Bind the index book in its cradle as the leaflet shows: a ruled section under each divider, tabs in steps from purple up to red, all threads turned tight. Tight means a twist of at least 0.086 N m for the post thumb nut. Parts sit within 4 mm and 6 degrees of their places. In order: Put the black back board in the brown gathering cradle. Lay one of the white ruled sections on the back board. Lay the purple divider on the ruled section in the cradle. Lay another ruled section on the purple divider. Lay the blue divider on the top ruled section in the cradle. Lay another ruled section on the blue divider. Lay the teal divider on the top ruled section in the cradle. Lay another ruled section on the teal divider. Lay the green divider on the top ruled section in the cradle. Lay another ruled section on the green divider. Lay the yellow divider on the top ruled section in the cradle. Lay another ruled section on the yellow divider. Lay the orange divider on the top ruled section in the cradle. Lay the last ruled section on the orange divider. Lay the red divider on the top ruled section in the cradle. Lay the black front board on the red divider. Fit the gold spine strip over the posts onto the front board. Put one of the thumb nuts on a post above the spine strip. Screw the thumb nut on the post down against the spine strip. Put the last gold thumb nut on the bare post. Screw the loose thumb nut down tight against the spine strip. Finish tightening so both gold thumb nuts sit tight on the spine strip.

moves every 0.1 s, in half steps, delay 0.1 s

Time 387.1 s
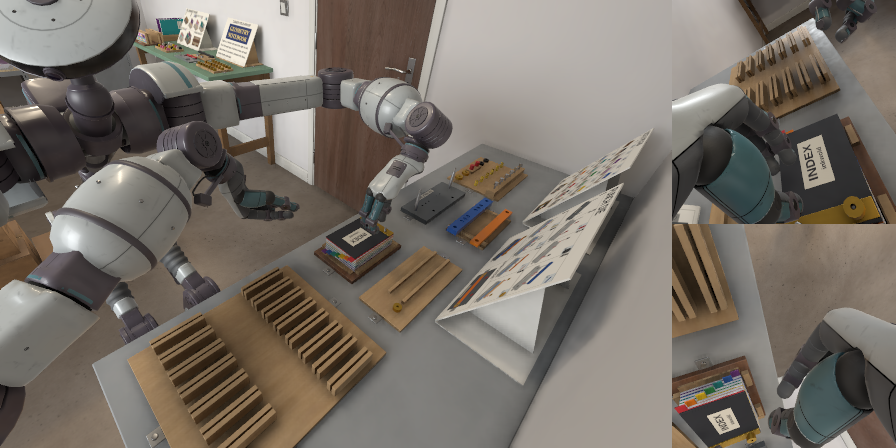C538 R478608404593532520462583541004t521541653i524576654m509554593e400593286 L532619409495600500554503584030t521468654i534417654m509417655e503573528

L508498463499462498500
L508498463499462498500
L507500461499464498500e500492500
L507500461499464498500e500490500
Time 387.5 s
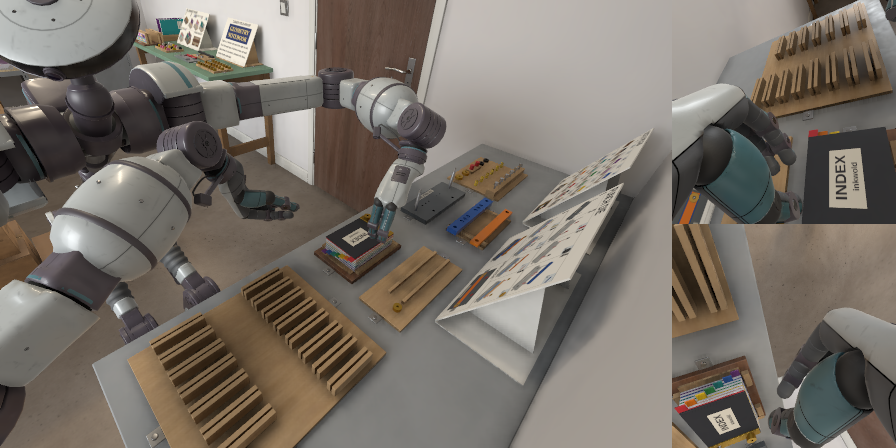C538 R478608404593532520462583541004t521541653i524576654m509554593e400593286 L534619401496600499529502596030t521468654i534417654m509417655e503572527

L507498461499462498500
L508500463500462497500
L509500461500464497500
L508502460499464498500
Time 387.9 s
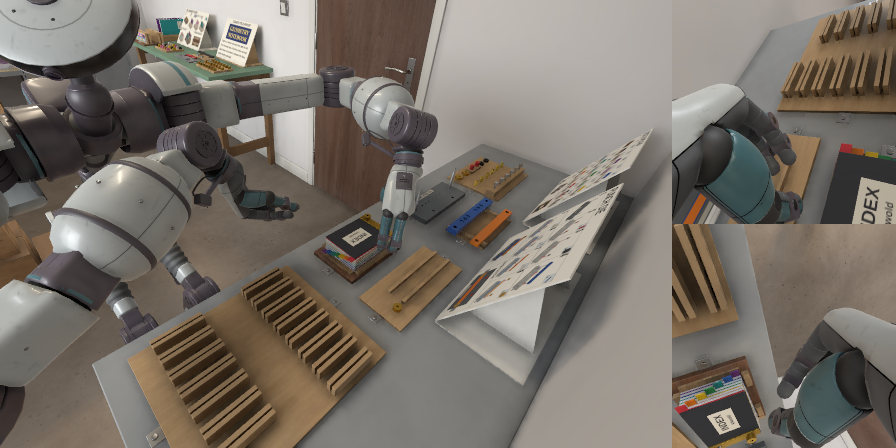C538 R478608404593532520462583541004t521541653i524576654m509554593e400593286 L536618392497600499501501600030t521468654i534417654m509417655e504571525

L507508461499462498500
L507514461500462497500
L508516463500464497500e513488474
L508520460500464497500
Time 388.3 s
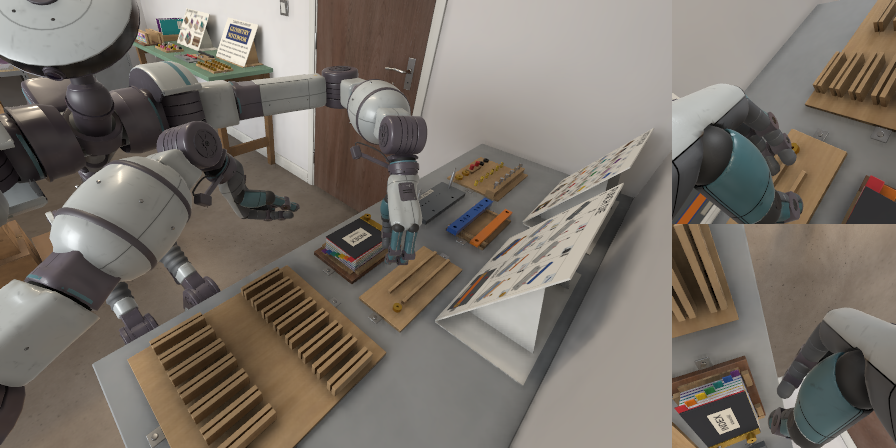C538 R478608404593532520462583541004t521541653i524576654m509554593e400593286 L537620385497600499477500597030t521468654i534417654m509417655e506570522

L507520461500464497500
L507522461500464497500
L509522461500462497500
L508520460500462497500
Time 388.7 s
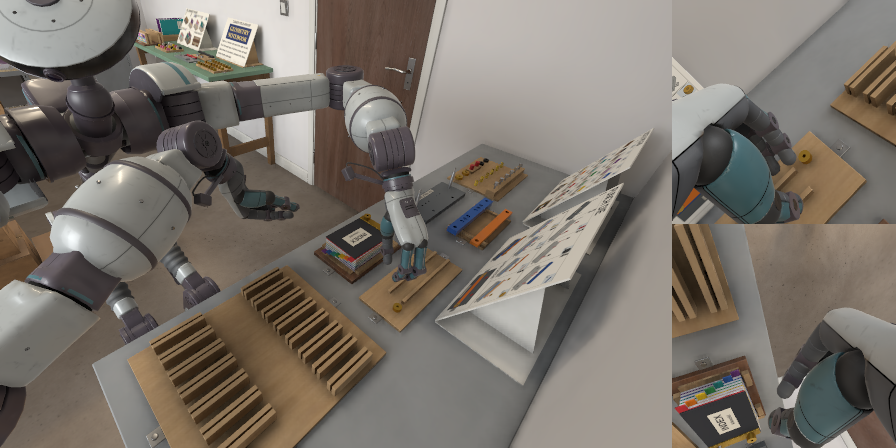C538 R478608404593532520462583541004t521541653i524576654m509554593e400593286 L539625375498600499448500585030t521468654i534417654m509417655e510568512

L508520460500464497500
L507520461500464497500e518490446
L508520463500464497500
L507518465502466496500
